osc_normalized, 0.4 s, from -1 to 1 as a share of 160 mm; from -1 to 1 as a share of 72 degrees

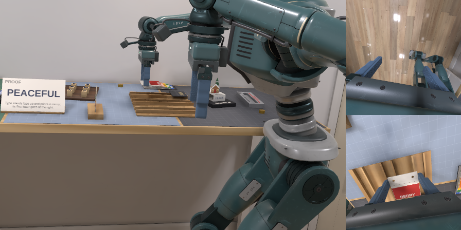R 386 -446 901, -1 0 -100, 14 -99 -1, 75. L 276 366 1044, 0 0 -100, 0 -100 0, 110. Base. Camera 379 1194 1264, -6 -96 -29, -100 4 8

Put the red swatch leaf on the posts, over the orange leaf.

[-0.021, -0.575, -0.005, 0.000, 0.000, 0.000, -0.23, 0.000, 0.000, 0.000, 0.000, 0.000, 0.000, -1.00, 0.000, 0.000, 0.000]
